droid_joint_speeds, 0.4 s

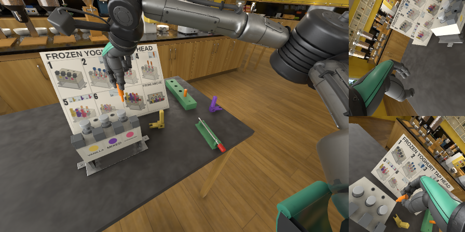R joints 118 34 -92 100 79 -72 52, 546 -23 222, 0 -1 -100, 95 31 0, 6, tips 15 36 124, 25 57 126, 7 57 125, -10 43 56, -22 42 51. L joints 70 112 -40 135 93 -62 9, 394 367 216, 10 24 -96, -95 32 -2, 38, tips 15 -20 124, 24 -73 125, 6 -73 126, -10 -40 66, -21 -39 59. Torso joints 220. Base. Head -22 33. Camera 150 -33 427, 68 -31 -66, -36 -93 6

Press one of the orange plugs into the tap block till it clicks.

[-0.02, -0.56, -0.03, -0.13, -0.20, -0.19, 0.66, 1.00, -0.003, -0.024, 0.010, 0.002, 0.011, 0.003, 0.003, 0.012, 0.005, 0.000, 0.000, 0.000, 0.000, 0.000, 0.000, 0.00, 0.00, 0.00, 0.00, 0.00, 0.00, 0.00, 0.61, 0.000, 0.000, 0.000, 0.000, 0.000, 0.000, 0.000, 0.000, 0.000, 0.000, 0.000, 0.000, 0.000, 0.000, 0.000, 0.000, 0.000, 0.000, 0.000, 0.00, 0.00]
